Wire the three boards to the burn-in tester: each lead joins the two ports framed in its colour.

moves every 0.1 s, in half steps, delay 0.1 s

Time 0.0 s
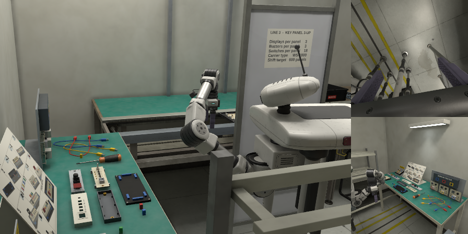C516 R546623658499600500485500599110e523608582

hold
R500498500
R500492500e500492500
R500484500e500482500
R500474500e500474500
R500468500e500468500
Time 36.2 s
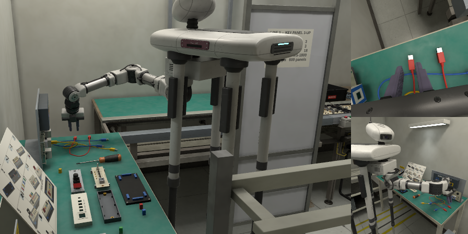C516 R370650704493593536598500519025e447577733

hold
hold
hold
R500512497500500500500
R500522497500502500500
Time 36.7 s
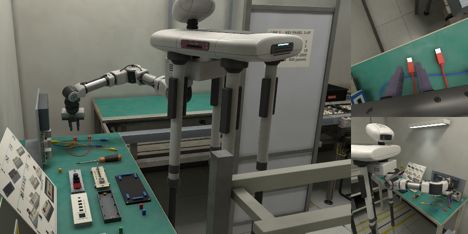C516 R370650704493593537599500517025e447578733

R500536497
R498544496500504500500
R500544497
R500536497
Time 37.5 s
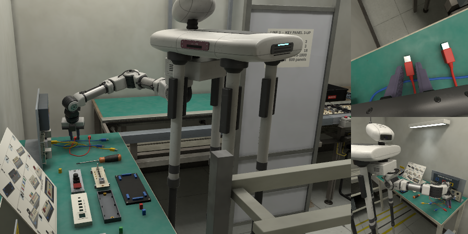C516 R370663704494593537599500515025e445584732

hold
R500502500500500500475
hold
hold
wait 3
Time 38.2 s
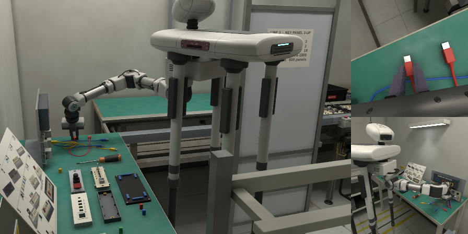C516 R370663704494593537599500515014e445584732

R500496500
R500486500
R501470498500498500500
R502452494500494500500
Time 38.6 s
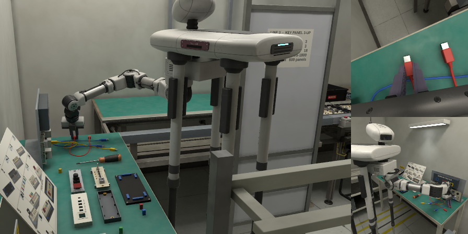C516 R370660703494593537599500515014e446583732

R506444479500482500500
R510444459500466500500e511462506
R515452437500448500500e510458503
R519458423502436501500
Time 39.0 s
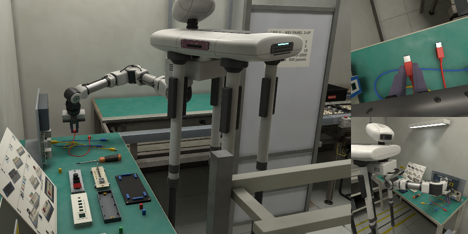C516 R372648695485593535592501538014e448575733

R521466414502428501500
R522464409500426500500e509476502
R522466409500426500500e507476501
R523468408500426500500e504480498
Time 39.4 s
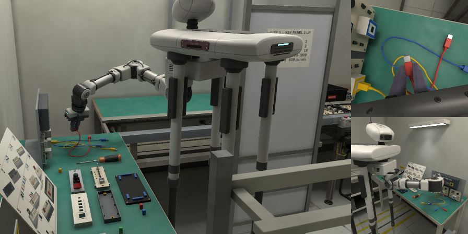C516 R377641677469592523560500580014e450570734

R517480409500426500500e498492496
R508496407499426502500e489506491
R500516408499426502500e480520486
R494532405500426503500e473530483
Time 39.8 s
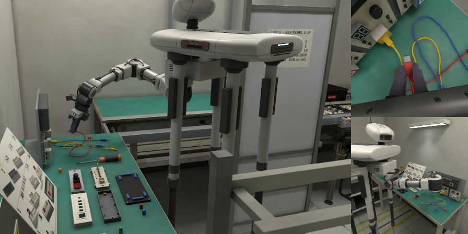C516 R380640657461592504510500600014e448570732

R490540410500432503500e468534476
R489540414499444502500e464534471
R490534423500462500500e462530467
R493528435500480500500e463520463
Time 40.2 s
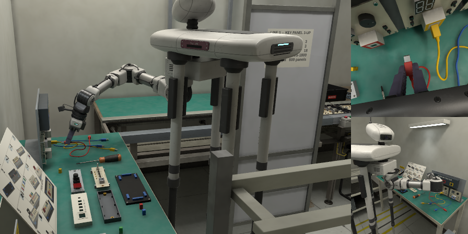C516 R378648639462592488469500595014e440577726

R495520449500492500500e471514469
R495514468e479512475
R497508482e490506490
Re495502493
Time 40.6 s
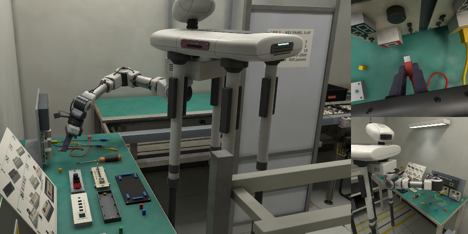C516 R377651631462592487466500594014e435579720

hold
R500498500
hold
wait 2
R498500493
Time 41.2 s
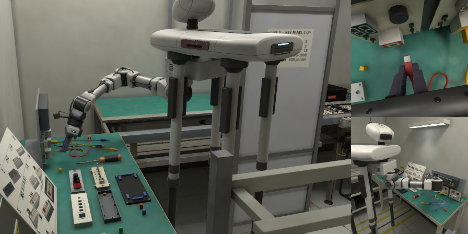C516 R377651631462592487466500594014e435579720

R495500483499500502500
R493500474
R490500471499500502500
R489500476
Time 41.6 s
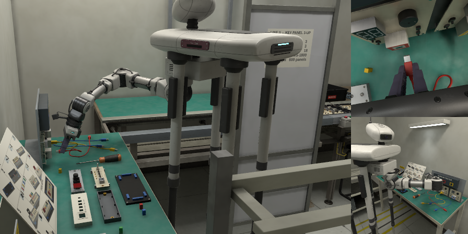C516 R376651626461591486466500594014e433580717

R485500483499500502500e490498484
R483500489
R485500493
R488500496
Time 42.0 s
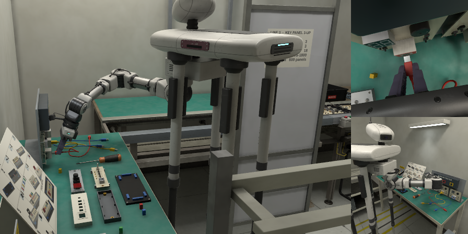C516 R373651623461591486466500594014e431580714

R490500497
hold
hold
hold
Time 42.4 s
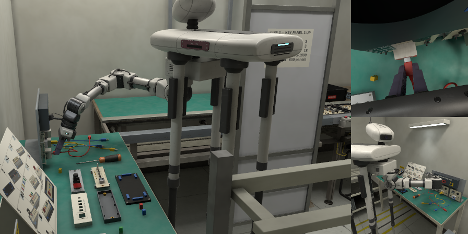C516 R372651623461591486466500594014e430581713

hold
R494500498
R490500497500500503500
R484500495499500504500
R478500492
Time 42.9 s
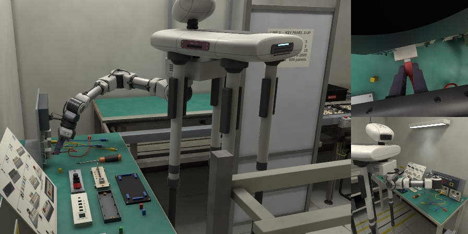C516 R371651623461591486466500594014e430581712

R476500491498500506500
R479500491
R481500492
hold
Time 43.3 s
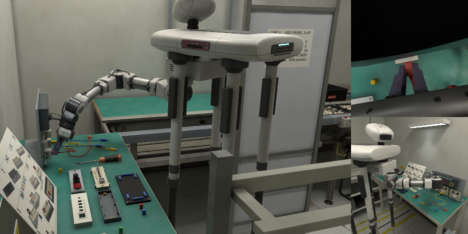C516 R370651623461591486467500594014e430581711

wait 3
R487500494496498505500
R493500497497498503500
R498500499499498502500
R503500500
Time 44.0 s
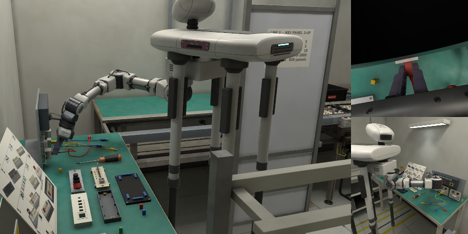C516 R370651623461591486466500594014e430581712

R504500498
R504500498
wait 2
R506500499501498498514
hold
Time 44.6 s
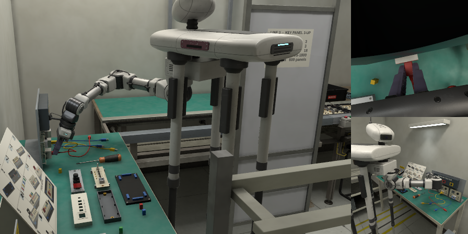C516 R370651623460591486466500594014e430581712

hold
R502500501500500500500
hold
hold
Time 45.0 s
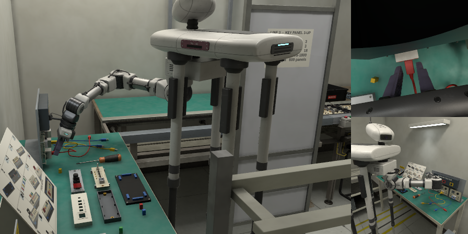C516 R371651623461591486466500594028e430581712

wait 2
R504492501e502490501
R510482503e505484507
R521468509500498500500e513478518
R531462515500492500497e521472528
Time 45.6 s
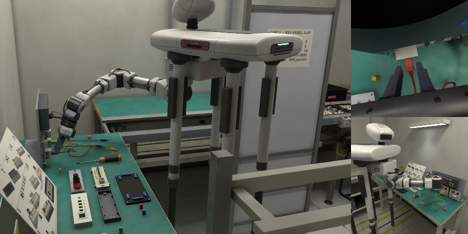C516 R373647623461591486465500594028e431578714

R540464524500476500500
R545474531498460499500
R541488538500442497500
R537496543501430498500e554510561
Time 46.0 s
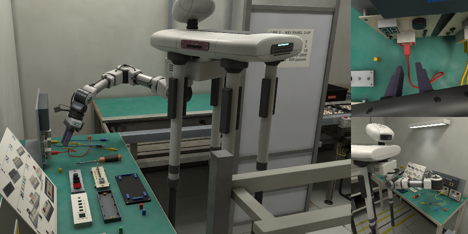C516 R382642630467591476441500581025e440576725

R536500544501424498500e551516554
R538500546501422498500e548528549
R536500547500422500500e541532538
R538502549500422500500
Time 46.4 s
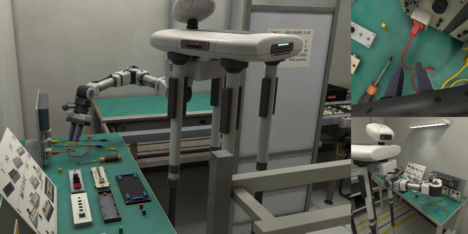C516 R389642640485591463408500538025e450581736

R537502550501422498500
R537504550503420500500e517530514
R534510550502420501500e511522509
R533514552502422501500e507518503
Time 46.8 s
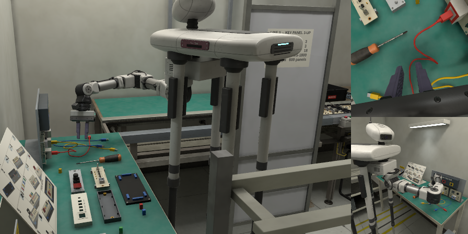C516 R397643650507592461402500482025e455587739

R530518555502422501500e502518501
R530518555502422501500e500508500
R530522555503422500500e495512496
R526516557502424501500e497502497
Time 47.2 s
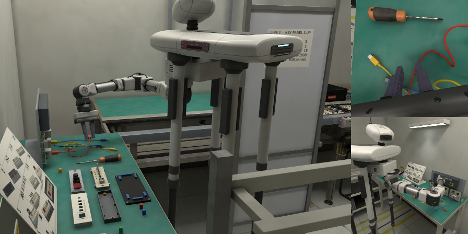C516 R403646662526592472427500432025e455590740

R526520554502426501500e498502499
R523518552502430501500
R517514539500446500500
R511510524500466500500
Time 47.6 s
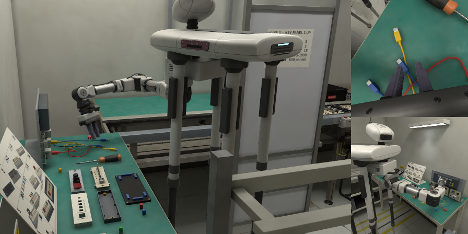C516 R408650673536592487467500406025e455591740

R506504512502484501500
R502500504502494501500
hold
hold
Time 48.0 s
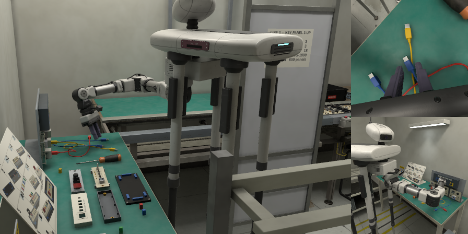C516 R408650674536593490474500403025e455591740

R500510500500490503500e495498496
R502520501501476506500e495500496
R504532501501466508500e495506496
R504540501500462510500e495508496
